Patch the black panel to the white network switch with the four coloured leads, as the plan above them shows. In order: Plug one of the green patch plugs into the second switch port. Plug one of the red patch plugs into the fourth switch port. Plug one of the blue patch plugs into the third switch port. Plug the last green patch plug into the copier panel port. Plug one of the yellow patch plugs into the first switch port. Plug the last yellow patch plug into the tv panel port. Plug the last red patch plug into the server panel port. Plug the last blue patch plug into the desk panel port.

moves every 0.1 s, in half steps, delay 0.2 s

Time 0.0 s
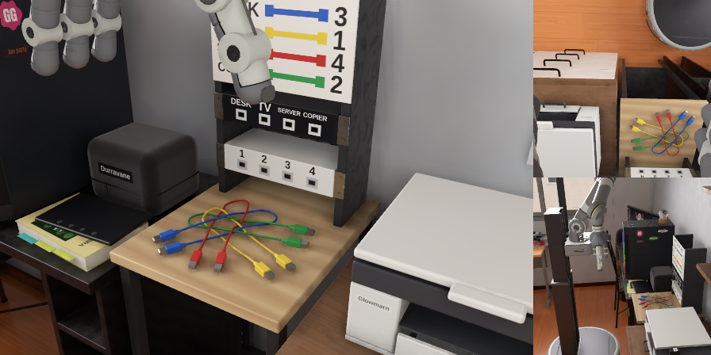C526 R475520346500600500416500555152t500408676i530590678m500590678r470590678e405419408

hold
Ri500503499r500503499
Ri500513494r500513494
Ri500520490r500520490
Ri500527483r500527483
Ri500521485r500521485
Ri500513490r500513490
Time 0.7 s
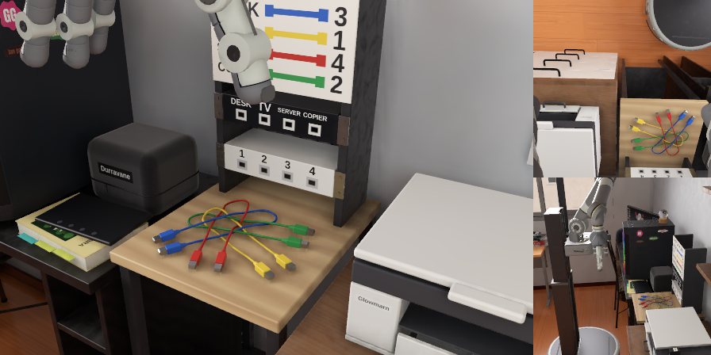C526 R475520346500600500416500555152t500408676i530606671m500590678r470606671e405419408

Ri500507494r500507494
hold
hold
Ri500502498r500502498
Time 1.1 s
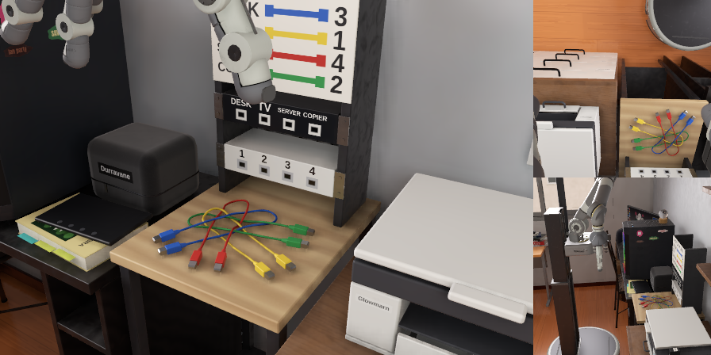C526 R475520346500600500416500555152t500407676i530624658m500590678r470624658e405419408

R498502498498496500500i500503497
R497504493496492501500
R494504489493486503500
R492506486491480505500
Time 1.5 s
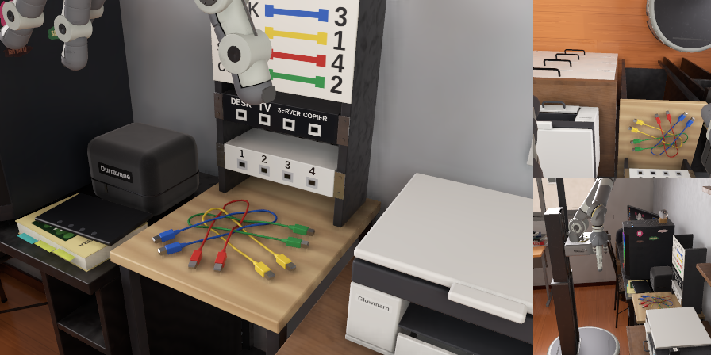C526 R475520345500600499415500553152t500407676i530622659m500590678r470622659e405419408

R491508482489476504500
R490508478487470506500
R488508476485464508500
R491508472482460509500
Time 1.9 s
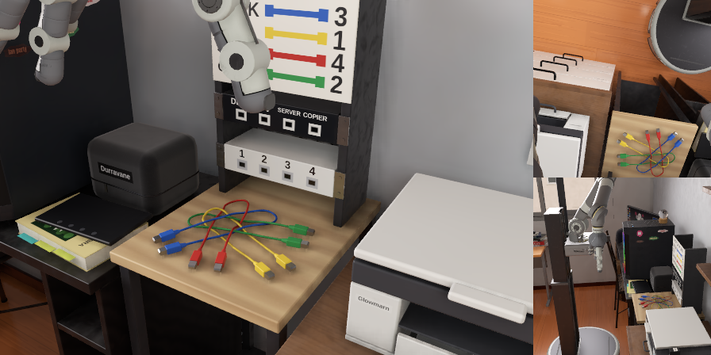C526 R473522341498600492408501538152t500407676i530622659m500590678r470622659e405419408

R491508468480454511500
R494508466478448512500
R495506467477442514500
R499504467477438518500
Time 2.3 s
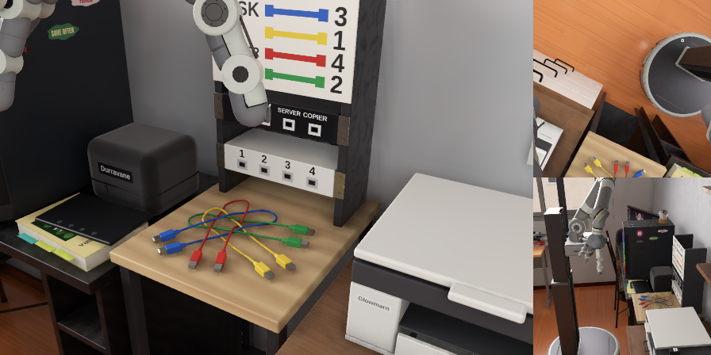C526 R471523334496597477400497505152t500407676i530622659m500590678r470622659e404419409

R506500466474434520500
R511500469474430524500
R517498474473424526500
R524496480473420528500
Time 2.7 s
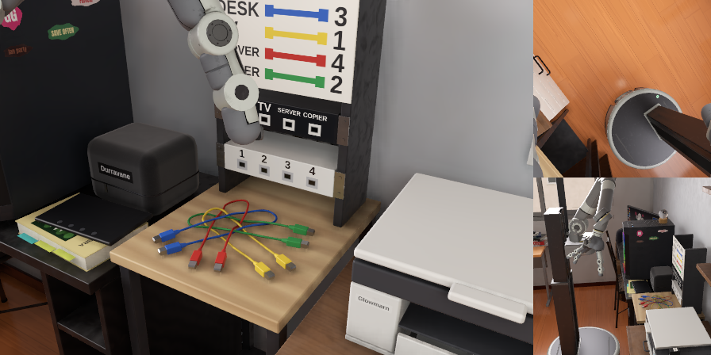C526 R472524327498591458411480459152t500407676i530622659m500590678r470622659e403418410

R529498487472416532500
R537498494470414533500
R544498503470412535500e491504515
R548500518469408537500e491502515
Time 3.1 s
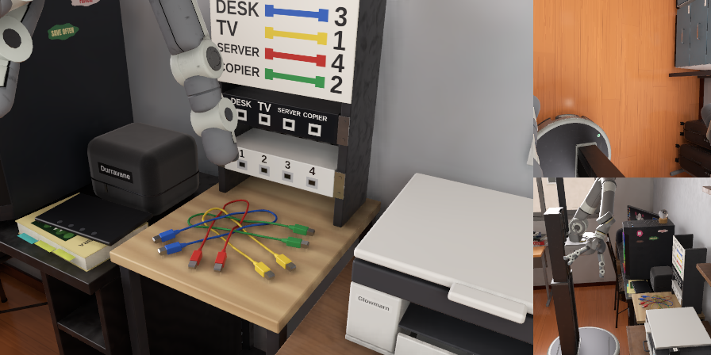C526 R478523322510581443459451423152t500407676i530622659m500590678r470622659e401418411

R548504528467406539500e490500512
R552510541467404539500e488500510
R549516557467402539500e488500510
R547518569465400539500
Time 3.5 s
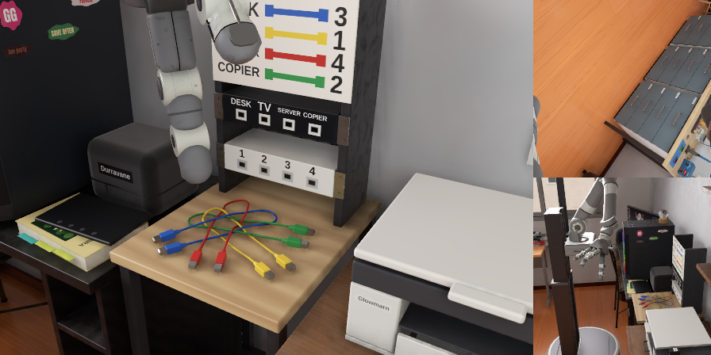C526 R489524326531572438531431435152t500407676i530622659m500590678r470622659e399418413

R539524582463400538500
R531532592463400536500
R523536603466398535500
R512540611466398533500
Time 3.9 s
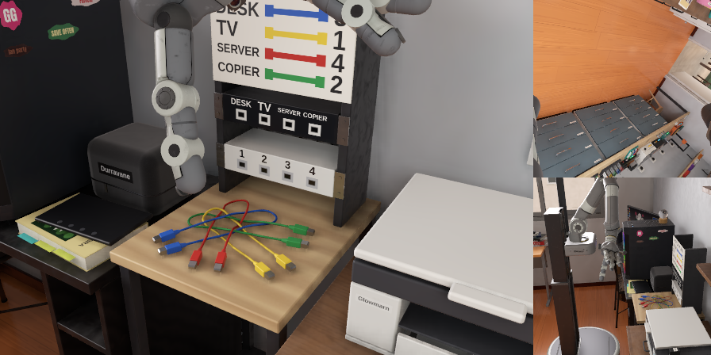C526 R499528343553570451580440500152t500407676i530622659m500590678r470622659e397418415

R498542617466396531500e489498504
R488544620467396527500e492496499
R483540613470400523500e496500501
R483536601474406520500e505506509
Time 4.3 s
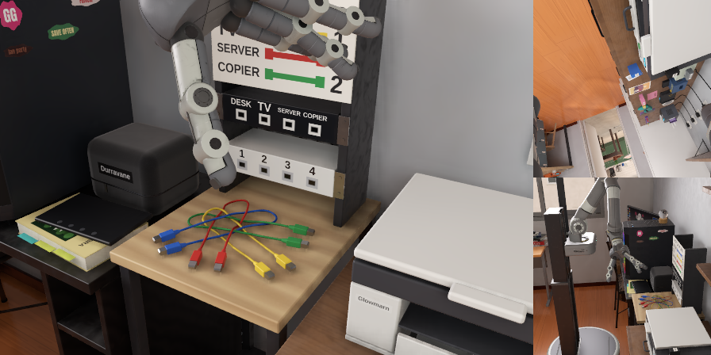C526 R501538369563575479560470574152t500407676i530622659m500590678r470622659e394418418

R488532585477414516500e514512513
R493528564482426513500e522520516
R499526544484434513500e527526519
R501524531485442514500e531530521
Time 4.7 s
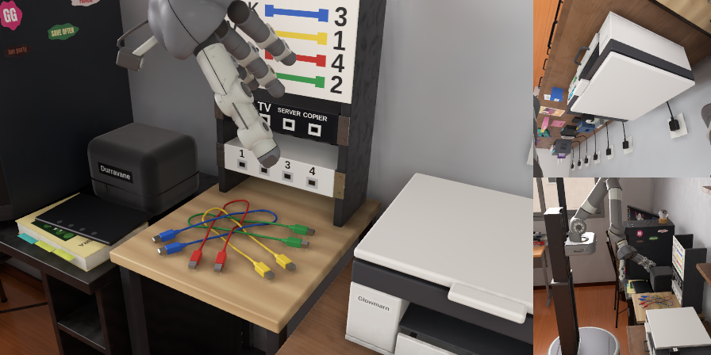C526 R497546391557582506499494600152t500407676i530622659m500590678r470622659e395420420

R496524522485448514500e533530522
R489524514485452514500e531530519
R485526508487456516500e530530517
R482524501489460518500e528530513
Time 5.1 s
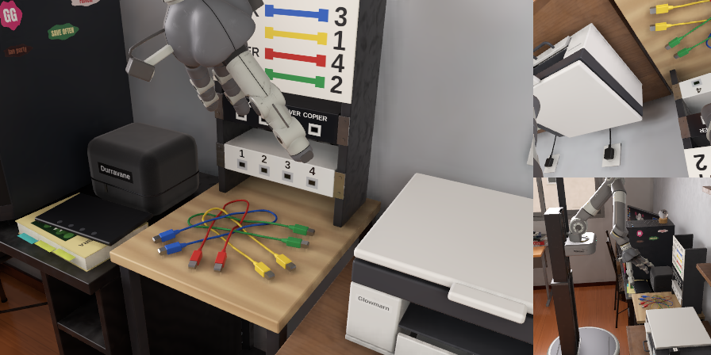C526 R496551398543588517457504590152t500407676i530622659m500590678r470622659e401426426

R478522496489464518500e524528512
R477520494489468516500e520524512
R477518492491470515500e521522510
R477516490493474515500e519522507
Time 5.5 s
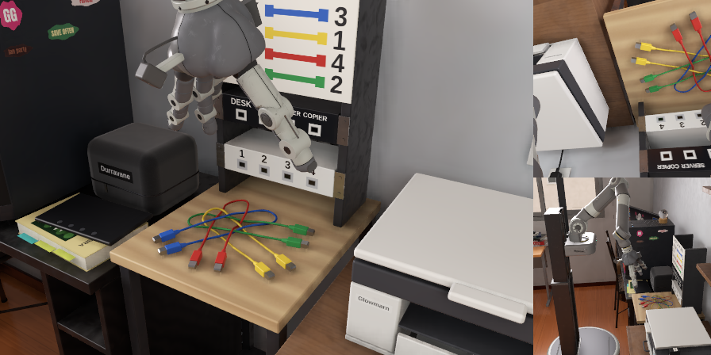C526 R491557398525595519431504572152t500407676i530622659m500590678r470622659e407433429

R482512489494480513500e515518507
R484510489494484511500e511514506
R485508491496486510500e510512504
R489506494497490508500
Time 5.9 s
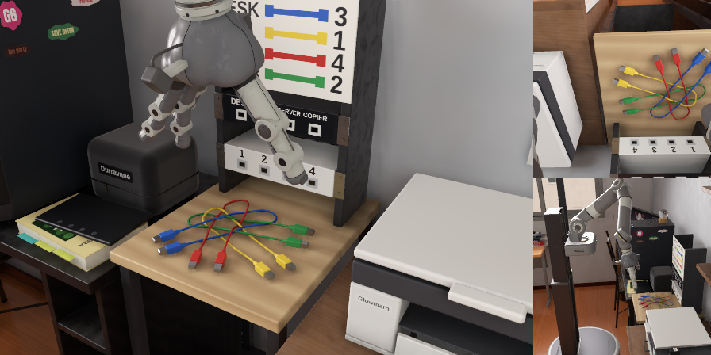C526 R486560395512598517419500558152t500407676i530622659m500590678r470622659e410437431

R494502497497494504500
R498500500500498502500
R498500500
hold
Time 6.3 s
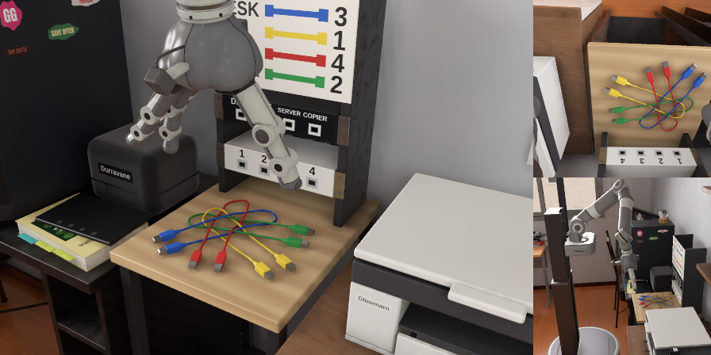C526 R484561394507599516415497552152t500407676i530622659m500590678r470622659e412439432

hold
R500500502t500501500i500503497m500499500r500502498
R501502504t500509500m500491500
R501506506t500512500m500488500
R502512512t500511499i500503497m500489499r500503497
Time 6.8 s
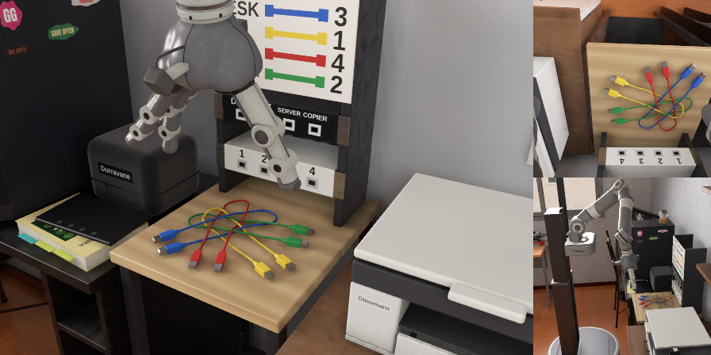C526 R484561394506598516415497553152t500408676i530622659m500590678r470622659e412439431

R503516519502500498500t500509499m500490499
R504518523t500507500m500489500
R504520525502500498500t500506500m500488500
R506522525t500507500m500488500
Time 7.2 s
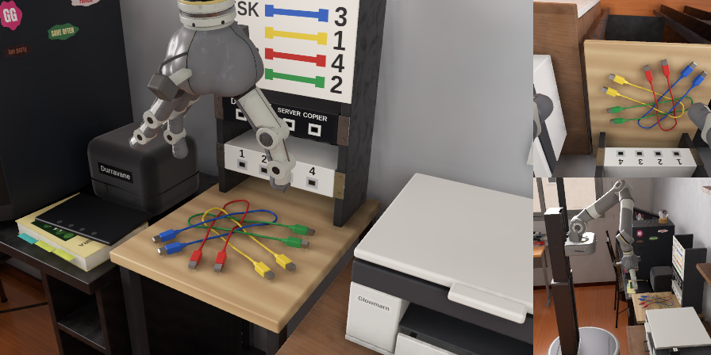C526 R484564397506598517415497553130t500421676i530621660m500575678r470621660e412440432

R506522525502500498500t500507500m500488500
R504522527504500499500t500508499m500488500
R504522525t500508499m500488500
R504522527502500498500t500509499m500488496
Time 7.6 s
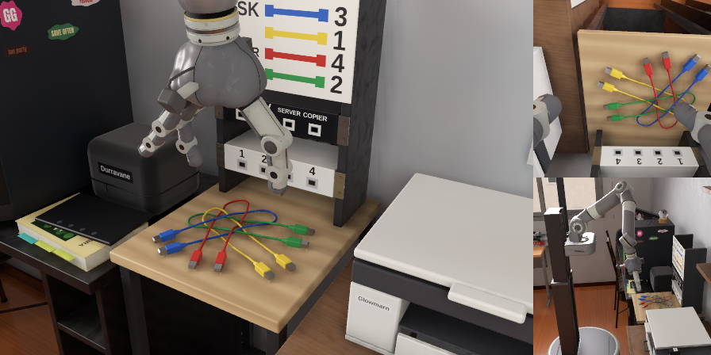C526 R486568403507598518415497553107t500429676i530621660m500560678r470621660e413443434

R504522527502498498500t500509500m500488491
R504522525502498498500t500510500m500487484
R506520523504500499500t500510500m500488486
R506520525t500510500m500489492
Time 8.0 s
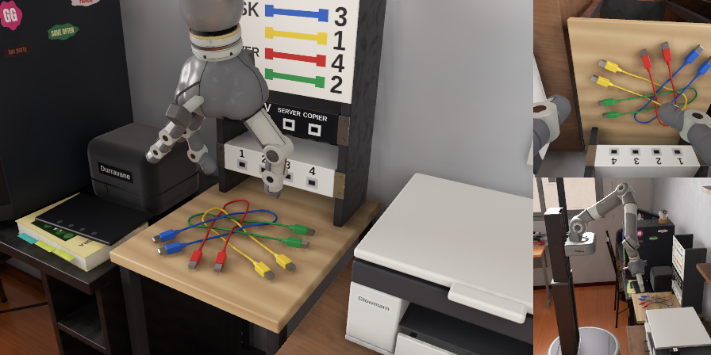C526 R486573409508598520415496552081t500439676i530621660m500543674r470621660e414445436

R504522527t500512493m500490497
R504522527502500498500t500512488m500494499
R504522527504500499500t500512484m500495500
R506522525t500512488m500496500
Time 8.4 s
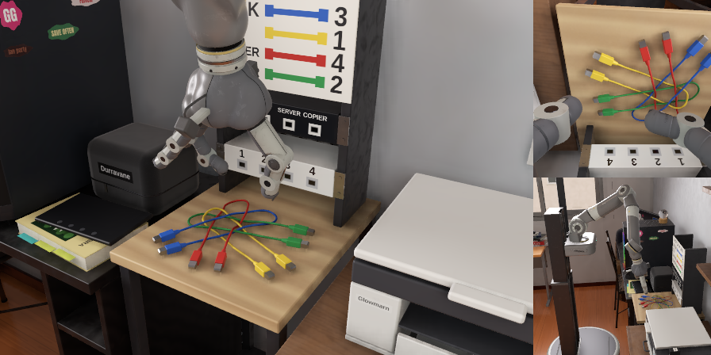C526 R488578414508597522415496552054t500451674i530621660m500529660r470621660e415448437

R506522525502500498500t500509493
R504522525t500507498e502518512
R504520523502500498500t500505500e502518511
R504518523504500499500t500505501e503514507
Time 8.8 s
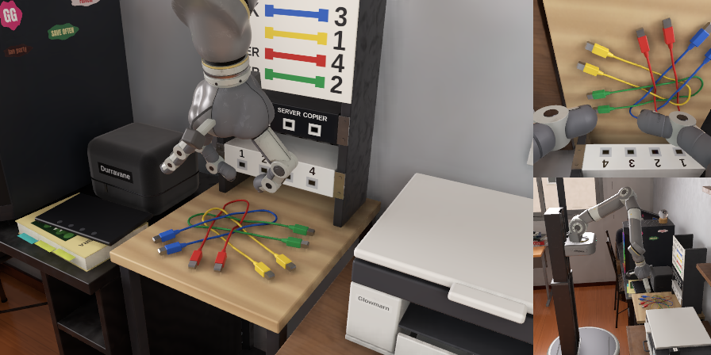C526 R489583420509597524415495552033t500467658i530621660m500523660r470621660e416451438

R503518521t500504500m500498499e503512507
R502512514t500506498i500501499m500492496r500501499
R502508511t500501500i500504497m500498500r500504497
Rt500504498i500502499m500494498r500501499
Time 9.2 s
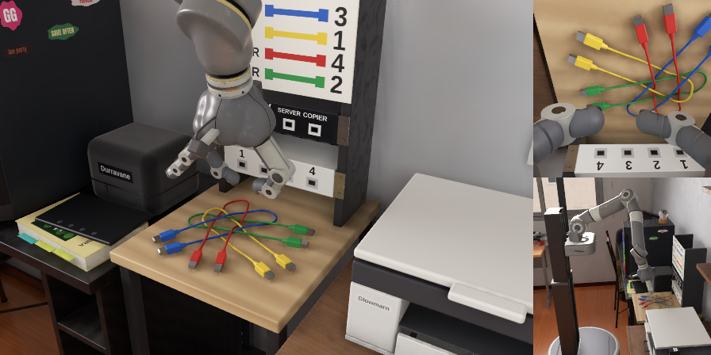C526 R490588425509596526415495552026t500473658i530621660m500522660r470621660e417455440

Rt500500501i500504496m500505502r500504496
hold
Ri500503497m500505502
R500502500502500498500t500496501i500503497m500505501
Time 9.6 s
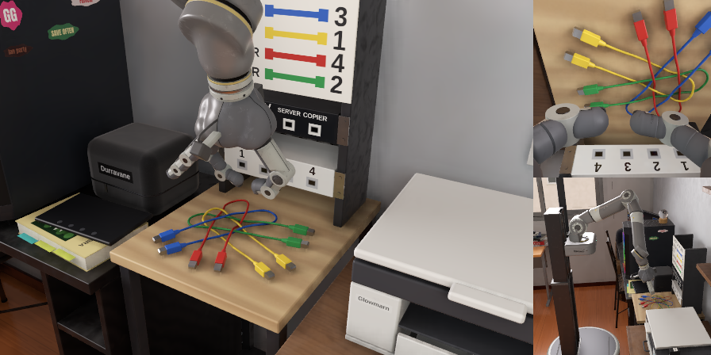C526 R490589427510596526415495552018t500476657i530622659m500517658r470622659e417456441

R507512507502510498500t500496500m500505500
R516524515505522497500m500504500
R526544525507538493500t500498500
R536560528510552490500i500503497
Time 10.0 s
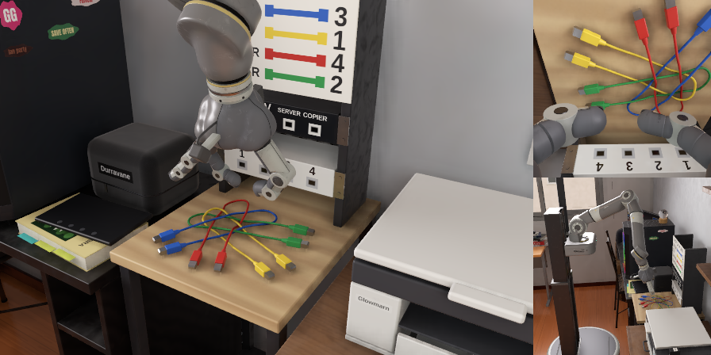C526 R491590427511596527416495554028t500473658i530621661m500525660r470625657e417456441

R540574529513560486500
R540578525511560486500e506560523
R534570516506544489500i500503497e502562525
R525552510504526490500
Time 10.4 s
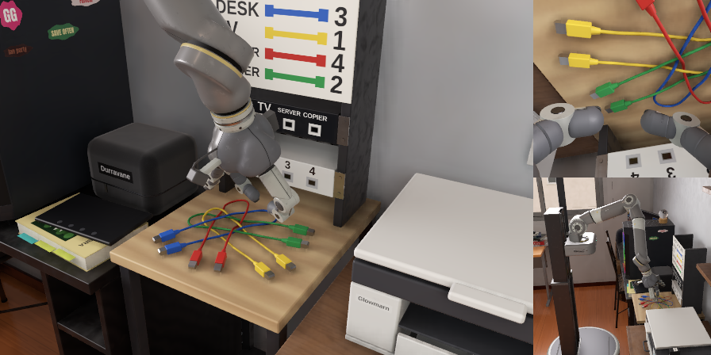C526 R498602433527593526441494580032t500472658i530619662m500527660r470625657e420464443

R517534505501512494500i500503497
R511520504500504498500i500503497
R506508501i500503497
R504500501
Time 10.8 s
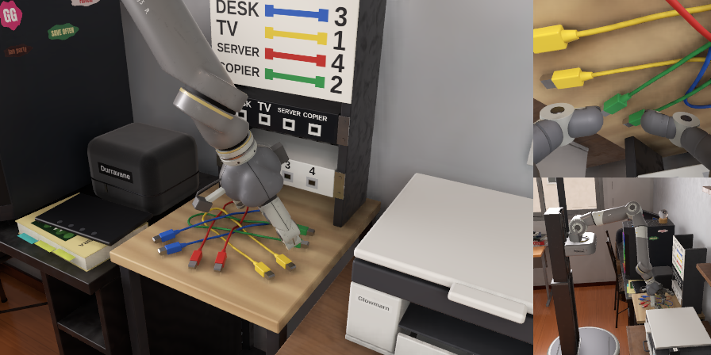C526 R504614436538590521461495592032t500471658i530618663m500527660r470625657e421475447

Ri500505496
R500500500i500506495
R500502500i500505496
R504508501502500500500i500505496
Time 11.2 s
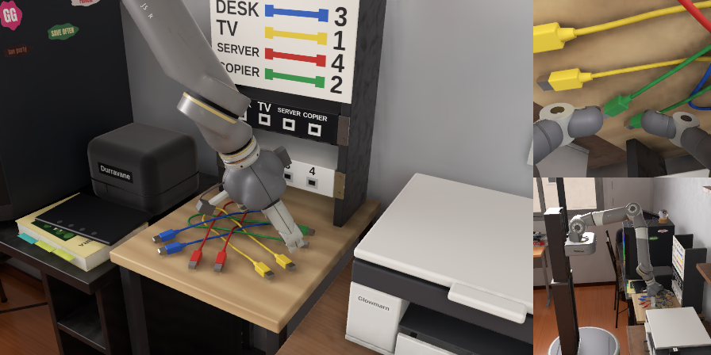C526 R505615436538590521461495592032t500471658i530616664m500527660r470625657e422476446

R508516503506498501500i500505496
R513524504506498503500i500505496
R517526507506498503500
R515518507
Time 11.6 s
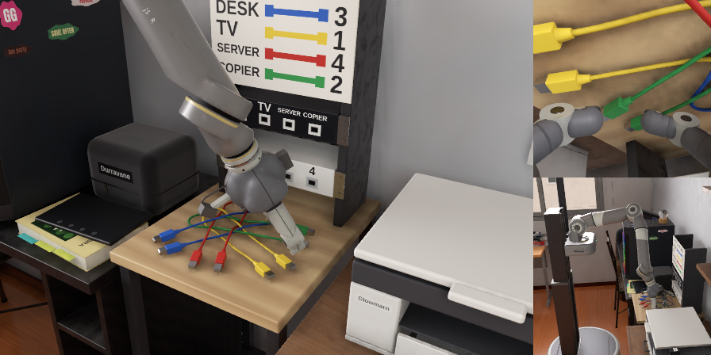C526 R506617437538590523461493592032t500471658i530622660m500527660r470625657e423478445

R510508504i500502498
R506506503
Ri500502498
Ri500502498
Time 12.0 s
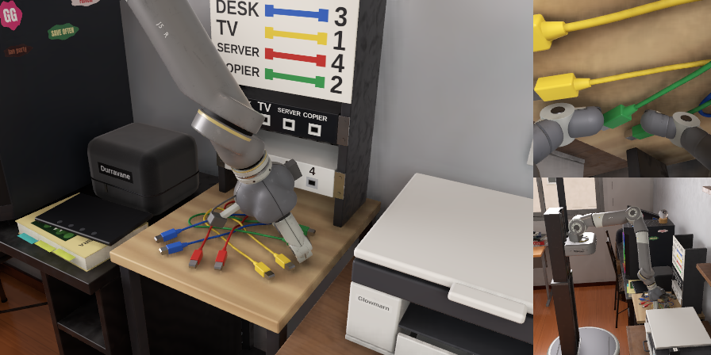C526 R509621438536589526460490591032t500472657i530624657m500527660r470625657e427481443

Rt500504501i500500499m500495500
hold
Rm500495500
R500504502t500503501i500501499m500495500
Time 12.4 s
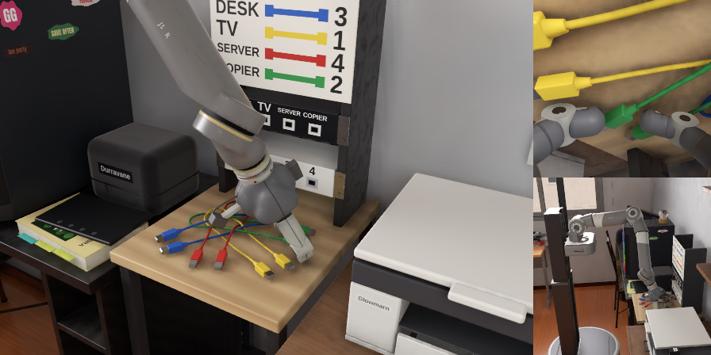C526 R509621438536589526460490591027t500474657i530624657m500524660r470625657e427482443

Ri500501499m500495500
Rt500503500m500495500
Rt500500501m500501500
Rt500502499i500500499m500496498r500498502
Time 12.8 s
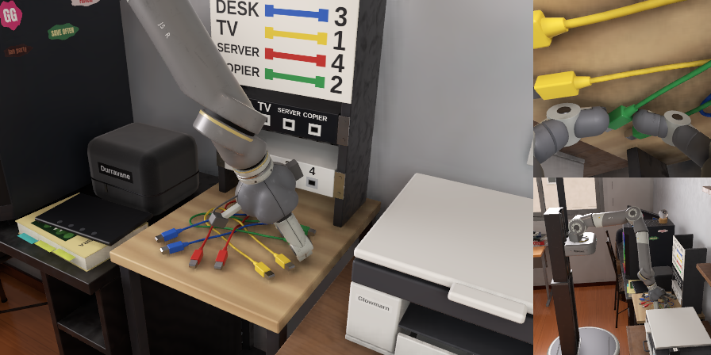C526 R509621438536589526460490591019t500477658i530624658m500519660r470625657e428482443

Rt500504498i500496503m500491496r500494505
Rt500506497i500492507m500488494r500493506
R500504500498494498500t500506497i500490508m500490495r500492506
R500504500496482497500t500506498i500489509m500492497r500492506
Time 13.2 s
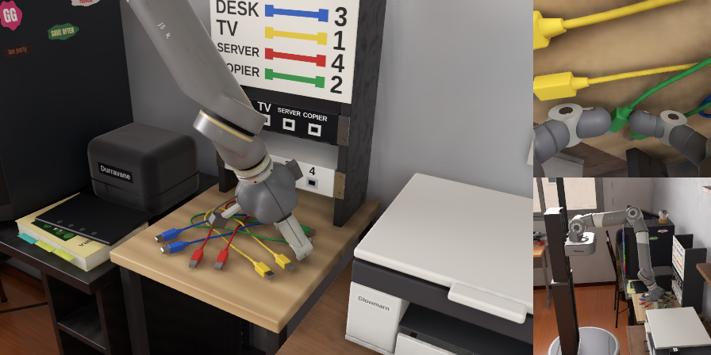C526 R509621438536589527459489591012t500479657i530622659m500514658r470621660e428482443

R499504496496480499500i500491507m500494498r500496503
R497506493496488499500t500501500i500497502m500501500r500503498
R499506496496494497500t500496501i500503497m500508502r500509493
Rt500494501i500505496m500510502r500510492
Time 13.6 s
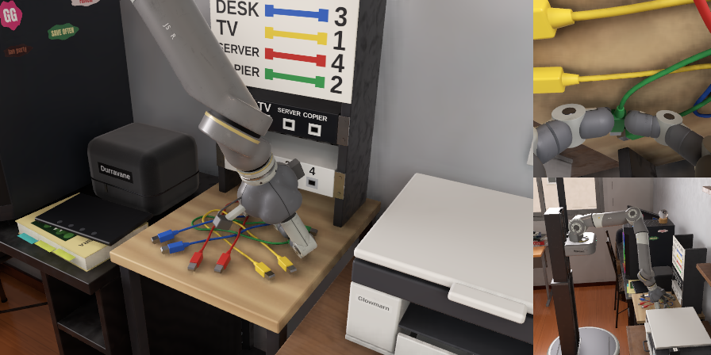C526 R509621438533589531451488586008t500481657i530620662m500512658r470614665e429482441

Ri500504496
Rt500495502
Rt500496502i500502498
Rt500496502
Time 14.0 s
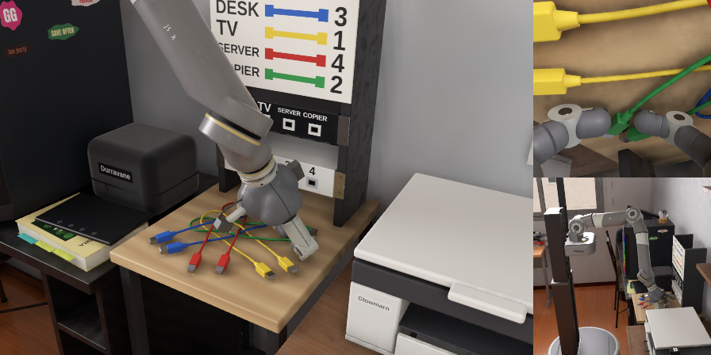C526 R509621438533589531450489586021t500478656i530625657m500522660r470624658e430482441

R492502497
R484502489t500496503i500499501
R482502489t500496503
hold
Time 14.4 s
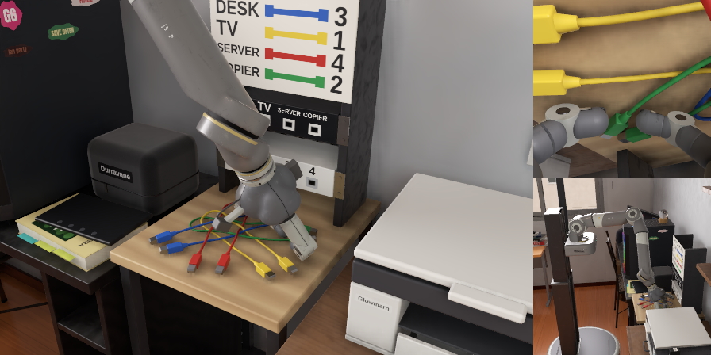C526 R508621438533589530449490586024t500476657i530626655m500522660r470624657e429482442

R494504497i500499501
hold
Rt500498502
hold
R502504502500506500500e492506509
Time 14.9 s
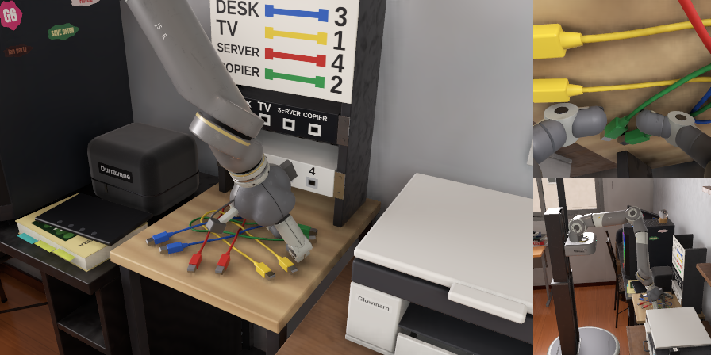C526 R507621437534589530449490586025t500474658i530625657m500522660r470624657e428481442

R509502508498514502500t500499501
R514500515498520502500
R517502519498522502500
R514504515498518500500
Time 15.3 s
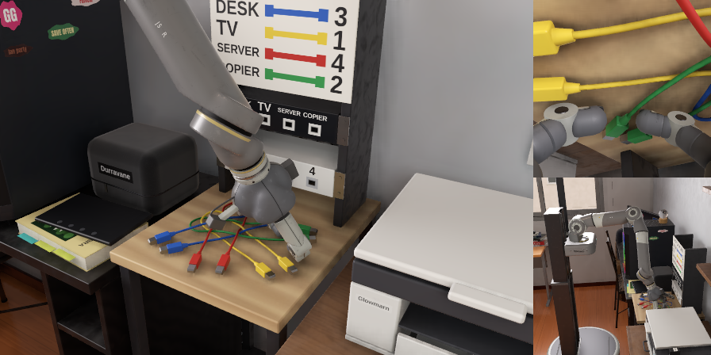C526 R508621438535590526455491589025t500474659i530625657m500522660r470624657e427482443

R507504507t500500501
Rt500500501
hold
Rt500505500m500495500
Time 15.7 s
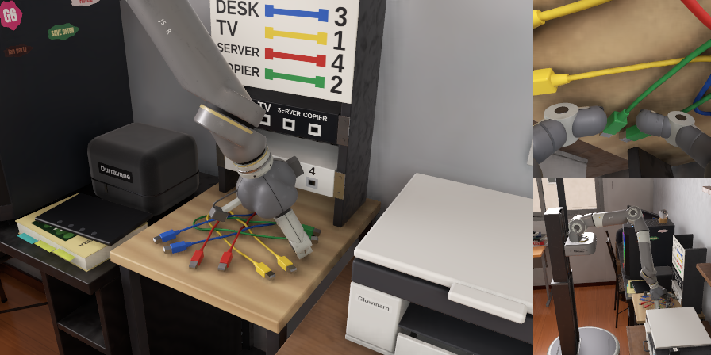C526 R510621439537590522464492593025t500474658i530625656m500522660r470624657e425482445

R501502504
Rm500495500
Rt500504500m500495500
Rm500495500
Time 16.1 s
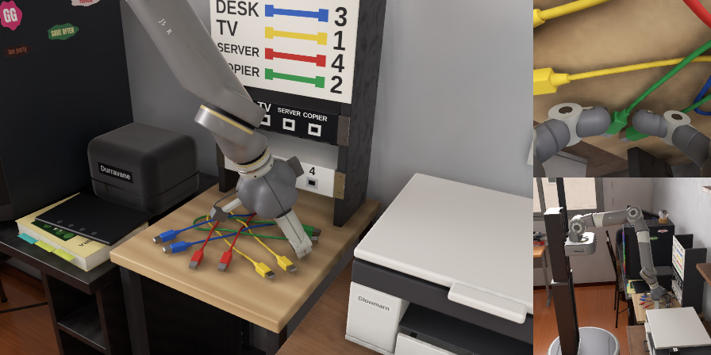C526 R510621439537590522464492593017t500478658i530625656m500518660r470624657e425482445

Rt500503500m500495500
Rt500504500m500495500
Rt500504500m500500499
Rt500502499i500498502m500496498r500499500
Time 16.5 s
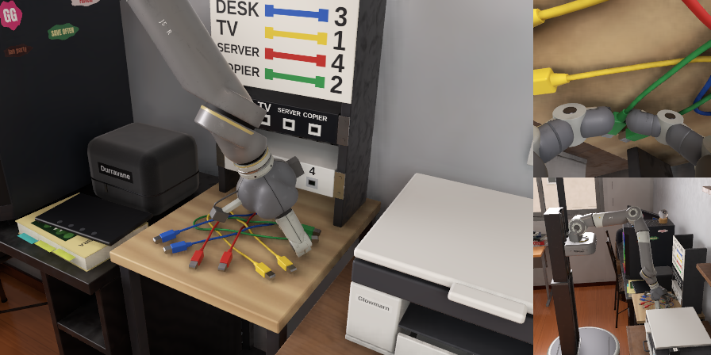C526 R510621439537590522464492593009t500481658i530625656m500513660r470624657e426482444

Rt500503498i500495504m500494497r500496503
Ri500493506m500493498r500494505
Rt500503498i500493506m500493497
Rt500504497i500492506m500492496r500494504
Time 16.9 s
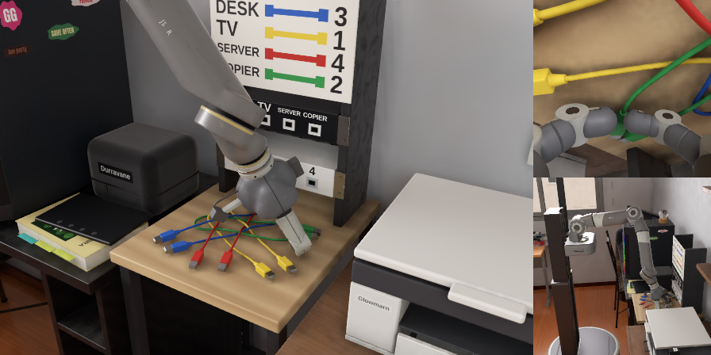C526 R510621440537590523464492593005t500483658i530624658m500511659r470621660e426482444

Rt500506497i500492506m500492496r500493505
Ri500492506m500491496r500494505
Rm500490495r500495503
R501498496t500507496i500492506m500489494r500495503
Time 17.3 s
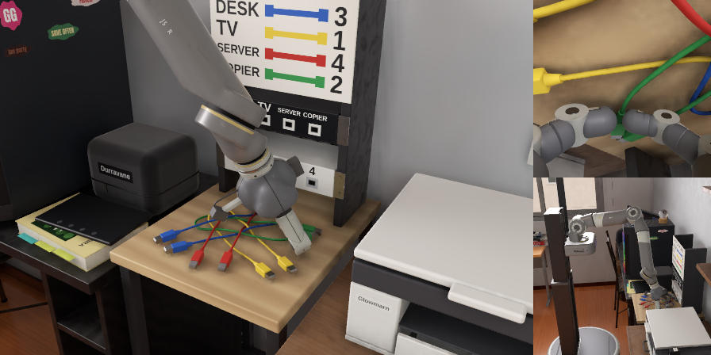C526 R510621440537590523464491593004t500483658i530621660m500511660r470613666e426482444

R497490493
R487476494498496500500t500509496i500492506m500488494r500497502
R472462495498486500500t500507497i500492505r500497502
R453448502498468500500i500492505m500491496r500496502
